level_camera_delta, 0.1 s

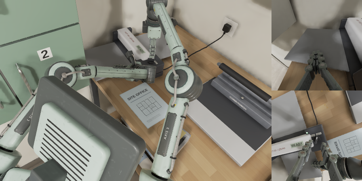R 106 565 730, 6 99 14, -1 14 -99, 30. L -59 676 725, -60 49 64, 67 -13 73, 0. Camera 724, 4 76 65, 100 -6 0

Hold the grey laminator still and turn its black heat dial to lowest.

R501519503500499500495 L500506500498500499501
